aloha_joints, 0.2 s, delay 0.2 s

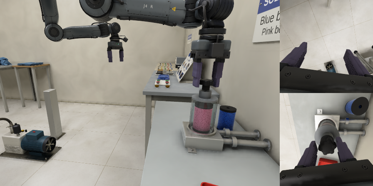R joints 22 12 24 66 56 -92 30, 452 -534 199, 0 0 -100, 92 -39 0, 49. L joints -4 -1 -4 106 11 -101 108, 409 220 220, 2 -5 -100, -90 -43 1, 94. Torso joints 684. Base. Camera 67 -870 297, 42 87 -27, 90 -43 0
[-0.071, -0.010, -0.073, 1.845, 0.196, -1.759, 1.893, 1.00, 0.384, 0.209, 0.421, 1.152, 0.974, -1.602, 0.530, 0.52, 0.684, 0.000, 0.000, 0.000]

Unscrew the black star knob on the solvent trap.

[-0.072, -0.010, -0.073, 1.845, 0.196, -1.760, 1.893, 1.00, 0.445, 0.205, 0.429, 1.077, 1.184, -1.559, 0.794, 0.21, 0.684, 0.000, 0.000, 0.000]
